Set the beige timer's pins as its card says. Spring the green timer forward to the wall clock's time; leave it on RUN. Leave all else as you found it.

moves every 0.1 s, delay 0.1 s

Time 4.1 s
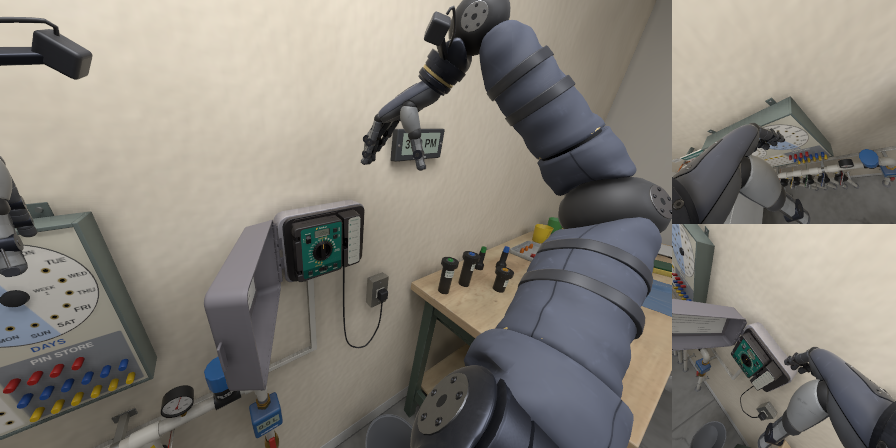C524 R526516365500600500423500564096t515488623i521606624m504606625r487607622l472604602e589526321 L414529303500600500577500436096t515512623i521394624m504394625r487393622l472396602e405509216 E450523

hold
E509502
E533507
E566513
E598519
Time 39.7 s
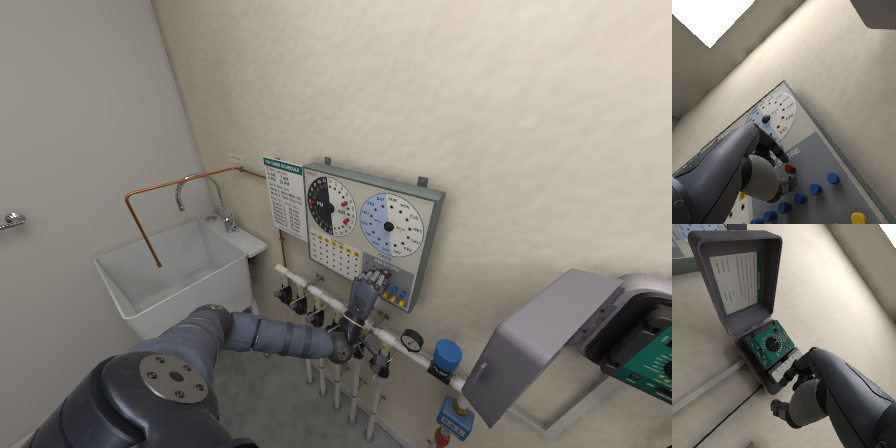C531 R613617246568532566496412547011t515528625i516564625m506544575r490540566l479539560e548610131 L535615371562500578500600500005t515467625i515438625m506456574r490460566l478461560e431609326 E538530

Lt500494500i500505500
Lt500494500i500505500
Lt500498499i500502499
Lt501494497i501506498m500500499r500500499l501500499
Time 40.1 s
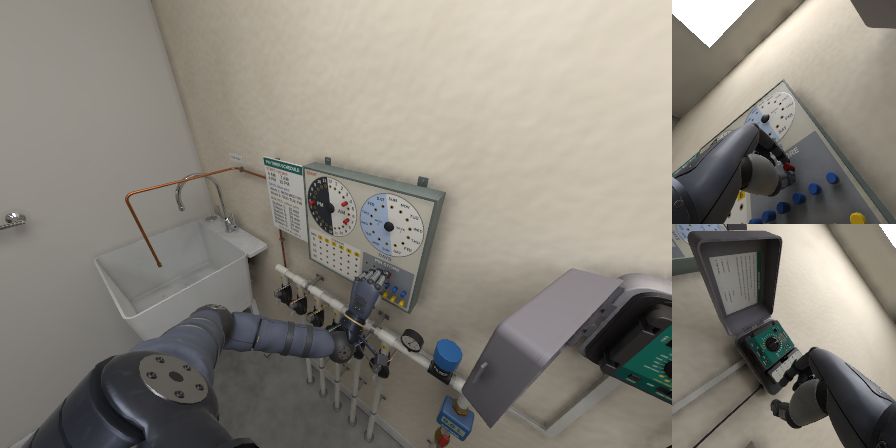C531 R613617246568532566496412547011t515528625i516564625m506544575r490540566l479539560e548610131 L535615371562500578500600500001t514465625i516440626m506456574r490460566l478461560e432609326 E538530

L499499500t502489496i502510497m500500497r500500497l501500497
L497500497t502487496i502511496
L494500492m500500497r500500497l501500497
L489500486m500500497r500500497
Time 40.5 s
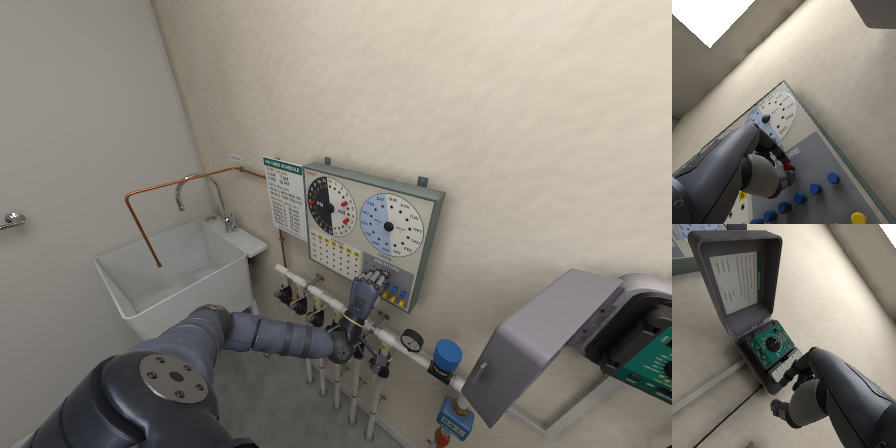C531 R613617246568532566496412547011t515528625i516564625m506544575r490540566l479539560e548610131 L534615370562500578500600500000t515464624i516442625m506456572r490460563l479461557e431609326 E538530

L485499484m500500497r500500497l500500498
L480493487m500500497r500500497l500500498
L474486494
L469477508m500500497r500499497l500499498e473472504
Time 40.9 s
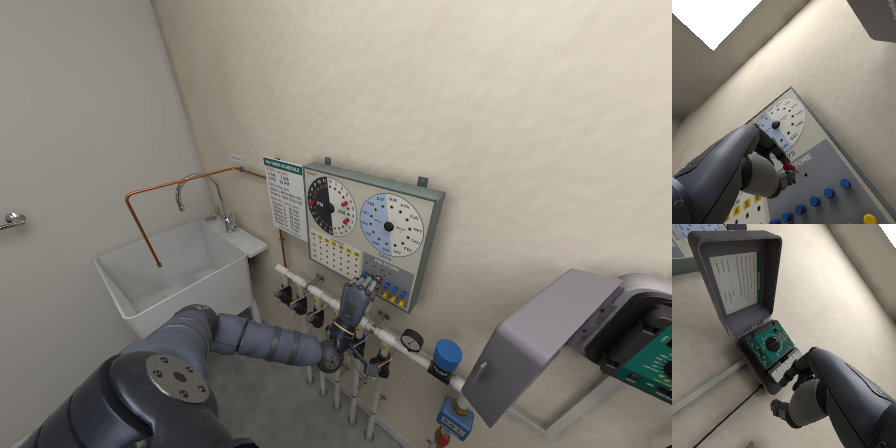C531 R613617246568532566496412547011t515528625i516564625m506544575r490540566l479539560e548610132 L527613364562500578500600500000t515463624i516441625m506456568r490460559l479461554e425607324 E538530

L468471520e473465506
L468467525m500500497l500499498e474463504
L468467526e475463501
L468467526m500500497r499499499l500499499e476462499
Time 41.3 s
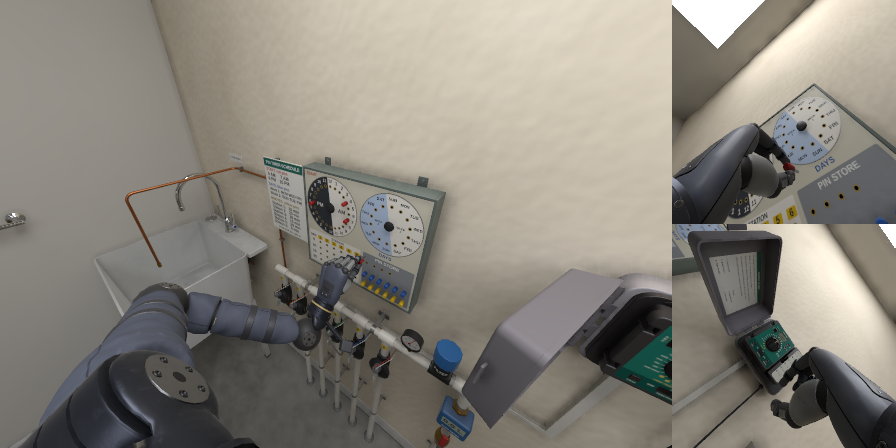C531 R613617246568532566496412547011t515528625i516564625m506544575r490540566l479539560e548610131 L511598374562500578500600500000t515463624i516441625m506456565r490459557l478459552e410589325 E538530

L468467525e479463497
L468467525e480463495
L468467525t501489496m500499500r500498499
L468467526
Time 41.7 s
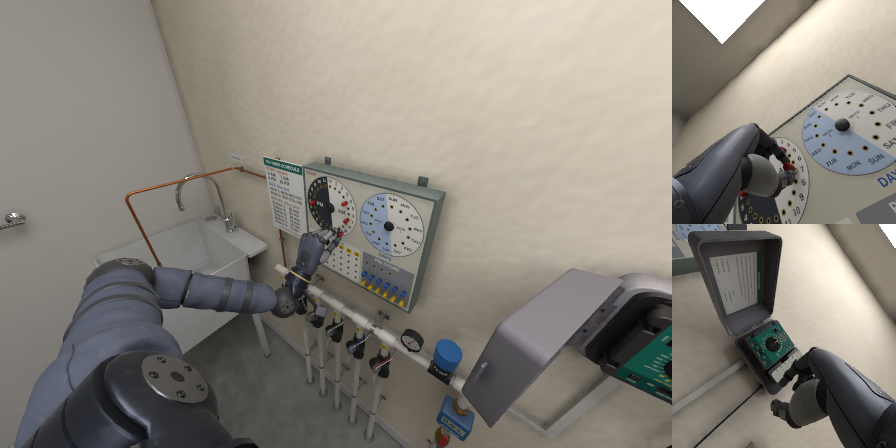C531 R613617246568532566496412547011t515528625i516564625m506544575r490540566l479539560e548610131 L497583385562500578500600500000t515463624i516441625m506455563r490458556l478459551e401572323 E538530

L468467526
L468467525
L470469525
L477473526
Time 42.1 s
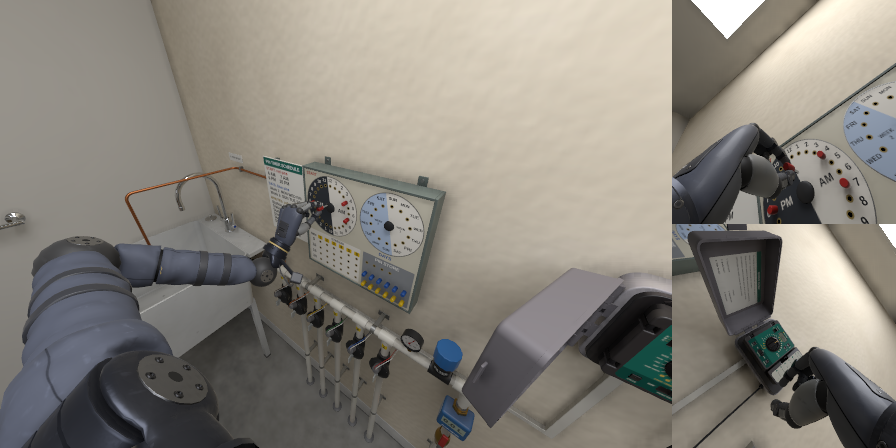C531 R613617246568532566496412547011t515528625i516564625m506544575r490540566l479539560e548610131 L483569396562500578500600500000t515463624i516441625m507455563r490457556l478459551e395559319 E538530

L487479526
L497488521
L504496514
L504499506
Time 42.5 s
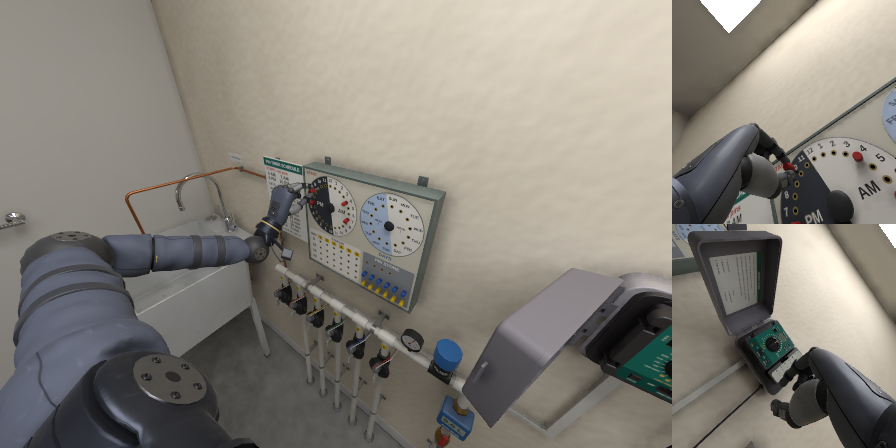C531 R613617246568532566496412547011t515528625i516564625m506544575r490540566l479539560e548610131 L480563405562500578500600500000t515463624i516441625m507455563r490457556l478459551e395558319 E538530

hold
hold
hold
hold
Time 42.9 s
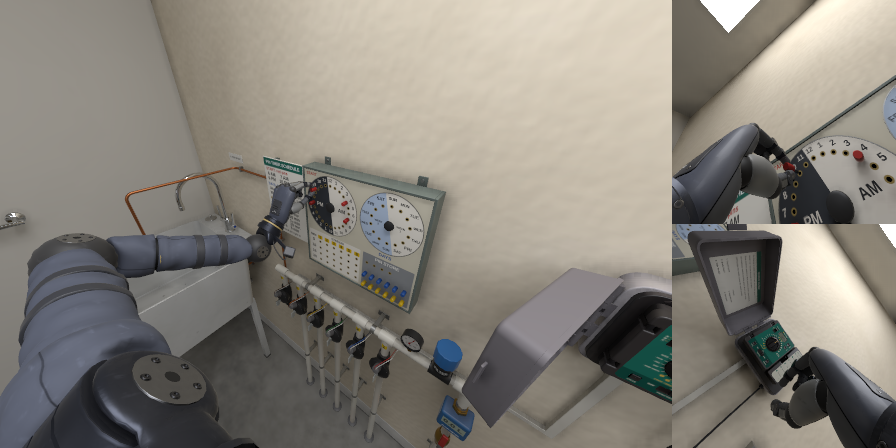C531 R613617246568532566496412547011t515528625i516564625m506544575r490540566l479539560e548610132 L481563406562500578500600500000t515463624i516441625m507455563r490457556l478459551e396560320 E538530

L501501502
L502501502
L503500504
L505499506
